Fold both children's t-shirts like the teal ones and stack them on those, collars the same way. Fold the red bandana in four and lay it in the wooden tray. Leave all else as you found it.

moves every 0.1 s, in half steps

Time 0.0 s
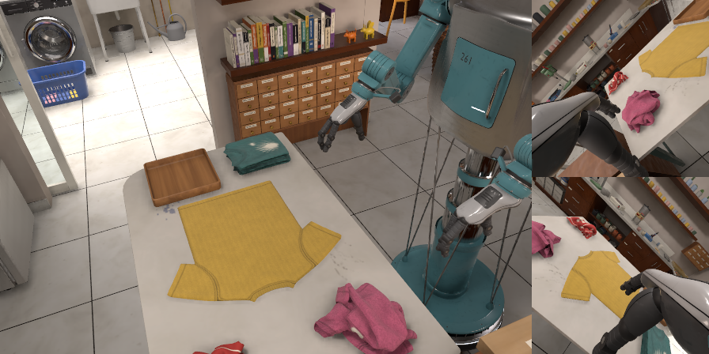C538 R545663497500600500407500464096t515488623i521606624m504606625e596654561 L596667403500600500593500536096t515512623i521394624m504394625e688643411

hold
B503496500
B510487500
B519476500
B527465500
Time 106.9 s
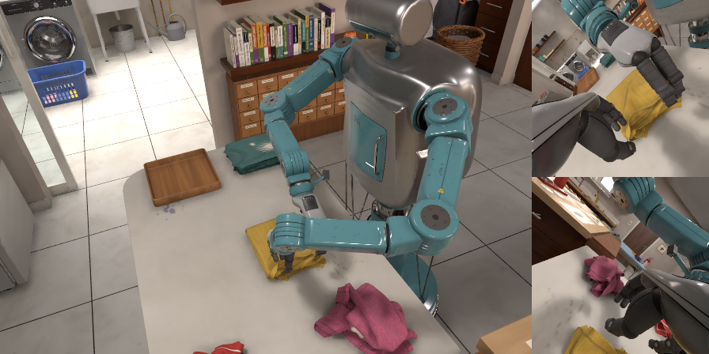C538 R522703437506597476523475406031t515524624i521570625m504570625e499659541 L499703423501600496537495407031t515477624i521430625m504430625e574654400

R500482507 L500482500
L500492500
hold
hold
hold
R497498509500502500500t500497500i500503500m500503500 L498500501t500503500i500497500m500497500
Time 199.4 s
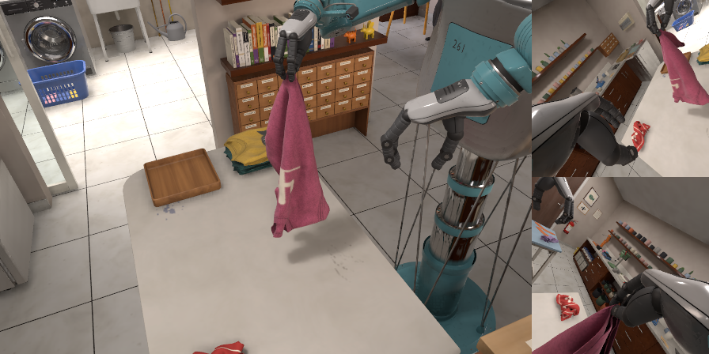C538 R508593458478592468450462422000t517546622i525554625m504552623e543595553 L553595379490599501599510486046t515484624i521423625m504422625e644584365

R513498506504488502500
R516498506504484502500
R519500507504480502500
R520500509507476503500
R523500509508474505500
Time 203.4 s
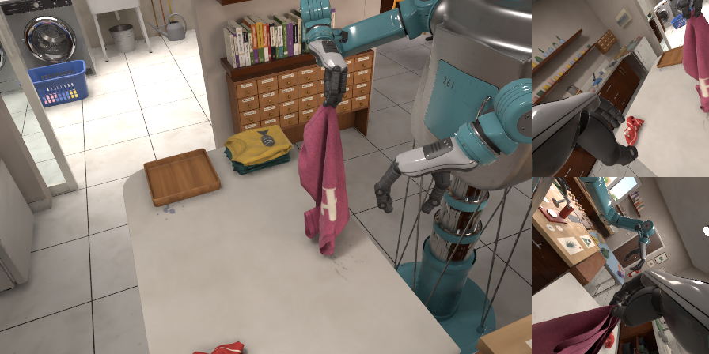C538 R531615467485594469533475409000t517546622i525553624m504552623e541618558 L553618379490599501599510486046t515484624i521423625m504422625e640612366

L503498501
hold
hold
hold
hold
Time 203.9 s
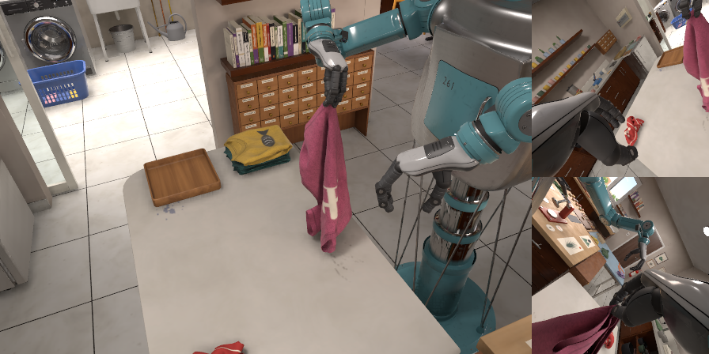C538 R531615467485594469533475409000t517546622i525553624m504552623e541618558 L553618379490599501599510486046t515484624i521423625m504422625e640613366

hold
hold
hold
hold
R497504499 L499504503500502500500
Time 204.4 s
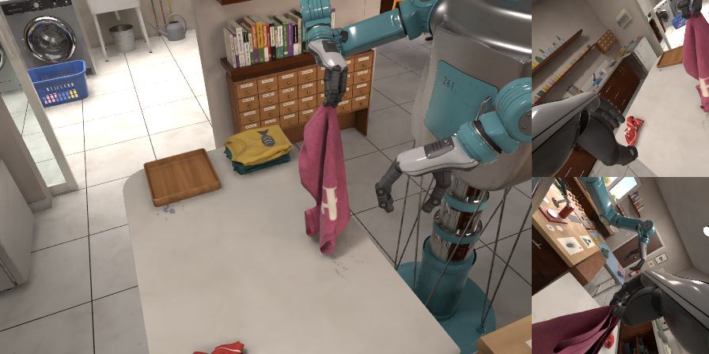C538 R531615467485594469533475409000t517546622i525553624m504552623e541618558 L553618379490599501599510486046t515484624i521423625m504422625e640613366

R495510496501500502500 L501508504500504500500
R491516494502500503500 L503512508500506500500
R488520493502500503500 L503514508500508500500
R484524494503500505500 L503518512500510500500
R480530491502502506500 L504522514500510500500
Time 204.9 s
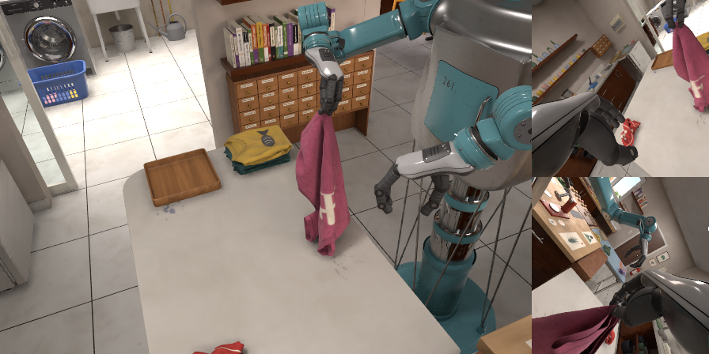C538 R527620465482594471533478408000t517546622i525553624m504552623e541619557 L554622382490599502597510479046t515484624i521423625m504422625e641614366

R477534491502502506500 L505526516500512500500
R475538490503502508500 L505530518500514500500
R472542490503502508500 L504532521502514499500
R471544488501502509500 L504534524502514499500
R468544487500500507500 L502534525500514500500
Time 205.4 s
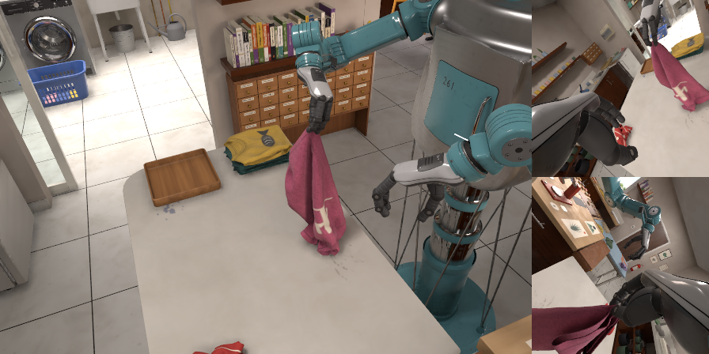C538 R520631462475593473533482407000t517546622i525553624m504552623e542623556 L555630387491600503594510468046t515484624i521423625m504422625e644617366

R469544489500500507500 L502536525500514500500
R469544489499502510500 L502536525500512500500
R469544489499502510500 L503538527500512500500
R468544487499502510500 L504538528500512500500
R468544487500502507500 L501536528500512500500
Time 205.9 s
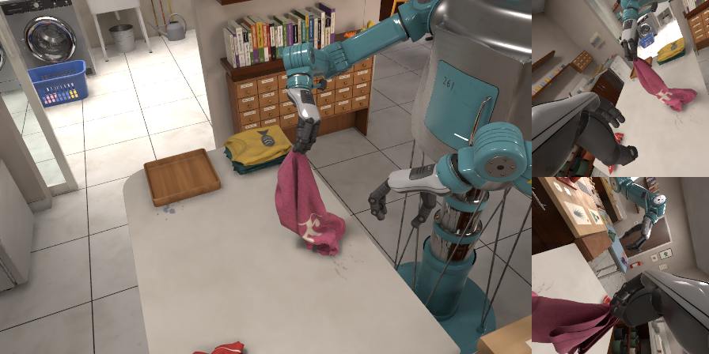C538 R511642459468591473533484407000t517546622i525553625m504552623e544627554 L556640394491600504590510457046t515484624i521423625m504422625e645622368

R468544487500502507500 L501536528500512500500
R468544487500502507500 L500536529500512500500
R468544487500500507500 L500536529500512500500
R468544487500500507500 L498534530500512500500
R466544489501502509500 L498534530500512500500
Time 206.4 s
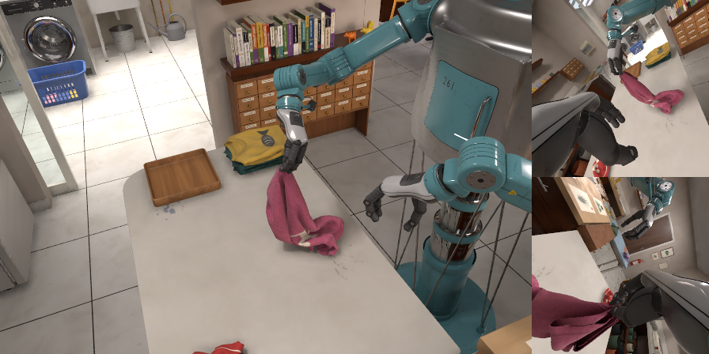C538 R503654456462589473533486407000t517546622i525553625m504552623e545630550 L555649402492600505585510448046t515484624i521423625m504422625e644626370

R466546489501502509500 L495534529500512500500
R465544487500500507500 L495532529500512500500
R467544486500500507500 L496532531502512499500
R468542487500502507500 L495532529500510500500
R469540489502502506500 L495528529500510500500
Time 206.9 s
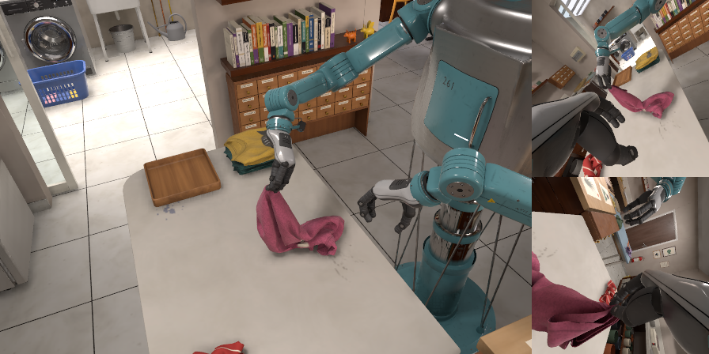C538 R494666452457586474533488406000t517546622i525553625m504552623e547632543 L554657409493600506579509439046t515484624i521423625m504422625e642631373

R472536490 L495524525500510500500
R475532490501500504500 L494522523500508500500
R480526491501500504500 L496520519500508500500
R483522492 L497514517
R485516495 L496510512501504502500
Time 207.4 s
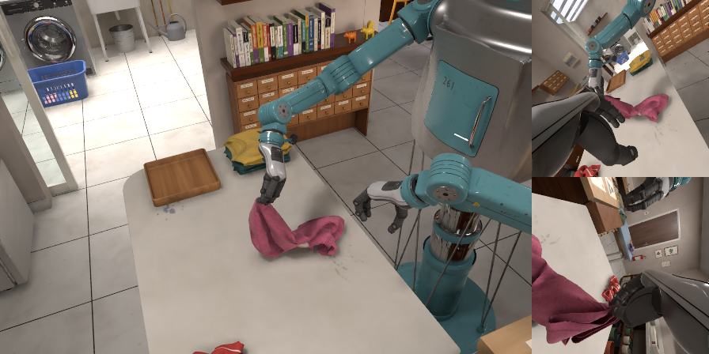C538 R488673450455585474534490406000t517546622i525553625m504552623e548631536 L553662415493600507575510434046t515484624i521423625m504422625e639634376

R491512497499500503500 L497508509500504500500
R494506499
hold
hold
L500500500
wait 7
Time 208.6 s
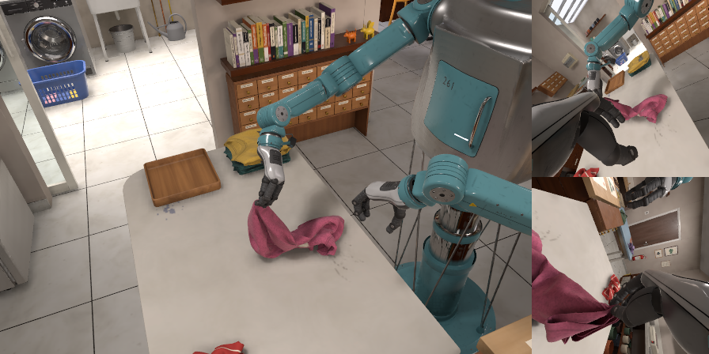C538 R487674450453585474534490406000t517546622i525554625m504552623e548631534 L553663416493600507574509433046t515484624i521423625m504422625e638635376

L502506506501500502500t500496500i500504500m500505500
L503510515501498502500t501492500m500503500
L503516522501498502500t500498500i500501500
L502522529502496503500t500496500i500503500m500502500
L502528537502496503500t501488498i500509499m500506499
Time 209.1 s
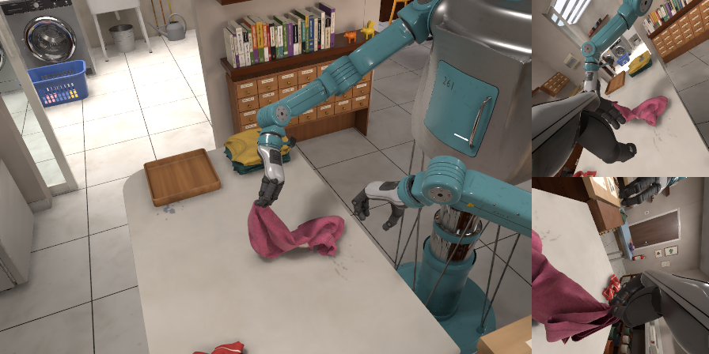C538 R487674450453585474534490406000t517546622i525554625m504552623e548631534 L553667421491599508575512435036t515478624i521427625m504426625e639637378

L504532543504494502500t500497500i500502500m500501500
L503538548505494504500t500504500i500498500
L501542552503494505500
L499542553503492505500
L499544553503492505500
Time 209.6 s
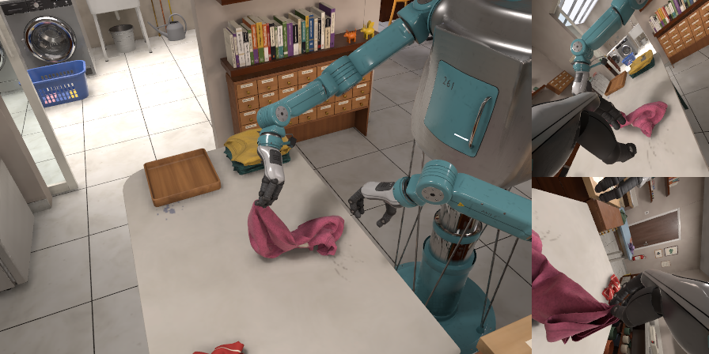C538 R487674450453585474534490406000t517546622i525554625m504552623e548631534 L553677434487599510578516440037t515479624i521427625m504427625e641645384

L496544553503492505500
L495544551503492505500
L494546549503492505500
L492546550503494505500
L490544550503494505500
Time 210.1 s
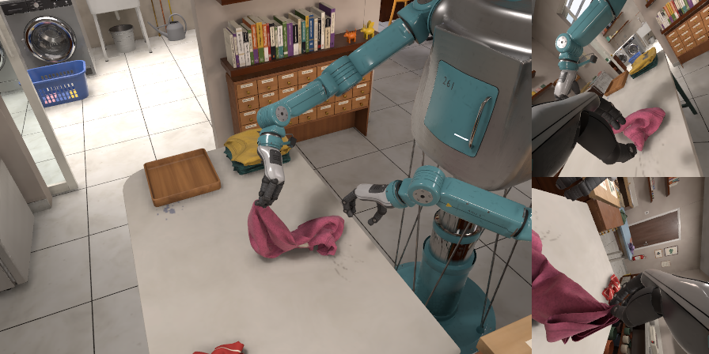C538 R487674450453585474534490406000t517546622i525554625m504552623e548631534 L551689448482598512581521445038t515480624i521427625m504427625e642654394

L488544548503492505500
L488546548503492505500
L486546548502492506500
L483546547502492506500
L482544545503492505500
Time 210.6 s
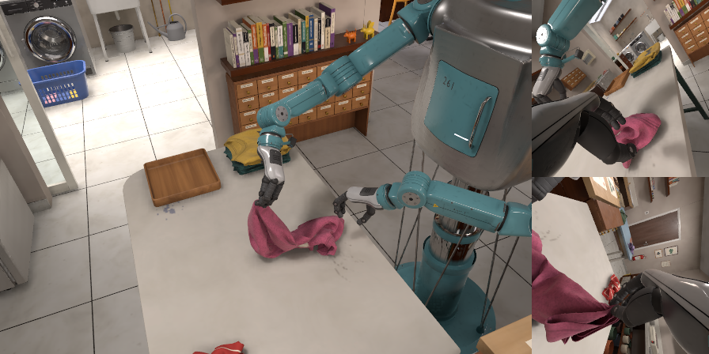C538 R487674450453585474534490406000t517546622i525553625m504552623e548631534 L546701460477596513584526452038t515480624i521427625m504427625e641661408

L484542541502492503500
L485538539502494503500
L487532532502494503500
L488526525
L490520518499496503500
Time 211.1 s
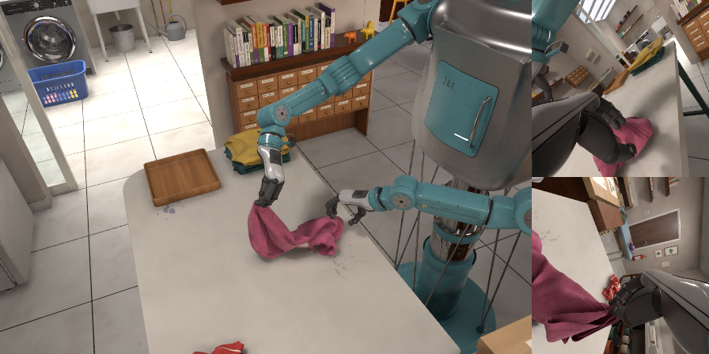C538 R487674450453585474534490406000t518546622i525553625m504552623e548631534 L542710469474596514585529457038t515480624i521427625m504427625e640665419

L493514514
L495508508
hold
hold
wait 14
L500502500
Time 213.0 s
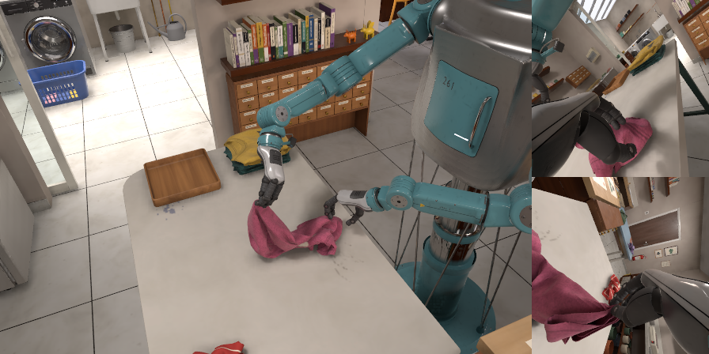C538 R487674450453585474534490406000t518546622i525554625m504552623e548631534 L542711470473596513585530457038t515480624i521427625m504427625e639665422

L500506500
L498510501
L498512501
L498512501
L498510501
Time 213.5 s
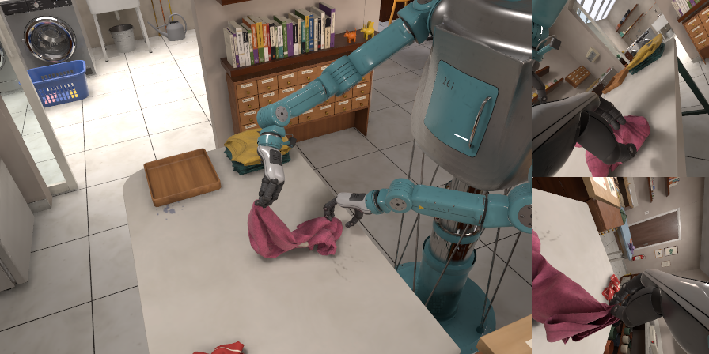C538 R487674450453585474534490406000t518546622i525553625m504552623e548631534 L541714470473596513585530457038t515480624i521427625m504427625e639665422

L497512502
L496512501
L497510502
L498512501
L498512501
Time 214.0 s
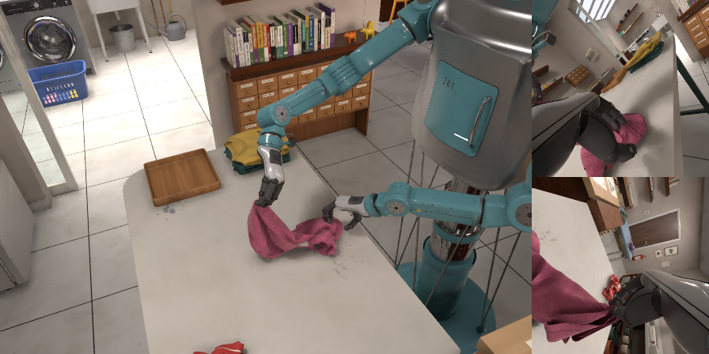C538 R487674450453585474534490406000t518546622i525553625m504552623e548631534 L541717470473596513585530457038t515480624i521427625m504427625e638665423

L498512501
L498512501
L498510501
L498510501
L498508501
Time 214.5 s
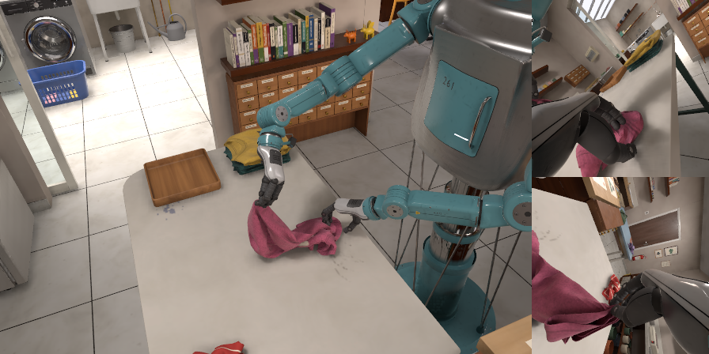C538 R487674450453585474534490406000t518546622i525553625m504552623e548631534 L540720471473595513585530457038t515480624i521427625m504427625e637665424

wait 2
Lt500499500i500501500m500502500
L500500500t500498500m500501500
Lt500491499i500505499m500503499
Lt500498500i500501500m500501500
Lt500494499i500504499m500503499
Lt501485496i500510498m500507498
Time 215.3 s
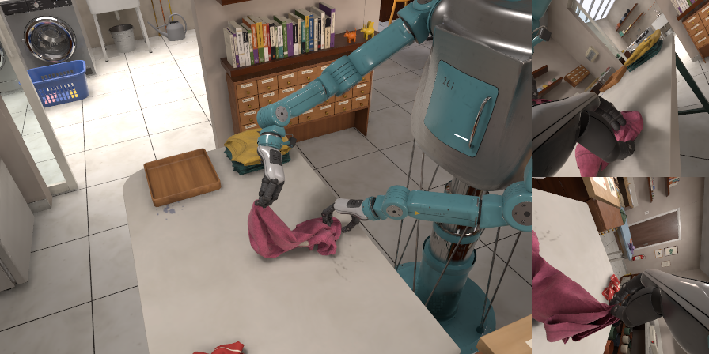C538 R487674450453585474534490406000t518546622i525553625m504552623e548631534 L540720471473596513585530457030t515475624i521430625m504429625e636665424

Lt502475492i499516496m500510497
L498500501t502477492i499515496m500509498
Li500511497m500507499
Lt501493498m500505500
Li500507498m500504500
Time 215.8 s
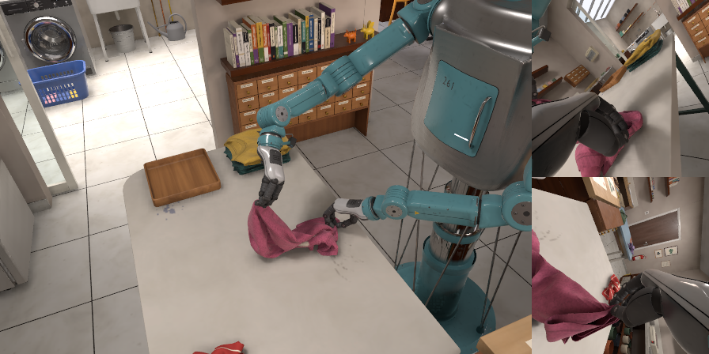C538 R487674450453585474534490406000t518546622i525553625m504552623e548631534 L540720471473596513585530457000t517456619i521443622m504441622e636665424

Lt500494499
L498500501i499507498m500503500
hold
Lt500496499i500507498
Li500508498m500502500
Lt502487495i500513496m500505499
Lt502484493i499515495m500506498
L498500501t502482492i499515494m500506498
